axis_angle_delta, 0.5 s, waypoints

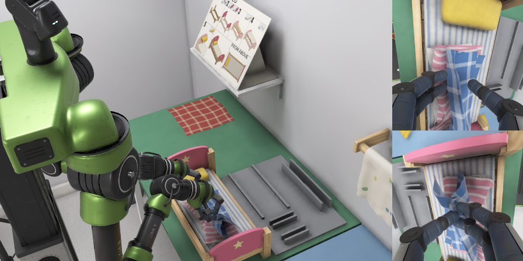R 389 -52 182, 34 1 -94, -94 -1 -34, 0, tips 0 -6 142, 12 6 145, -12 -2 144. L 370 92 169, 40 1 -92, 92 2 40, 30, tips 0 24 146, 12 -23 147, -12 -23 147. Base. Camera 23 -978 1292, 27 75 -61, 91 -40 -8

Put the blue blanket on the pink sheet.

right position: 0.0 0.0 0.0; thumb: 0.0 1.5 -0.8; index: 0.0 -1.3 -0.7; middle: 0.0 -1.2 -0.7
left position: 0.8 -0.3 -4.0; rotation: -0.09 0.86 0.50 12.8; gripper: 3.0; thumb: 0.0 0.0 0.0; index: 0.0 0.0 0.0; middle: 0.0 0.0 0.0
base: 0.0 0.0 0.0
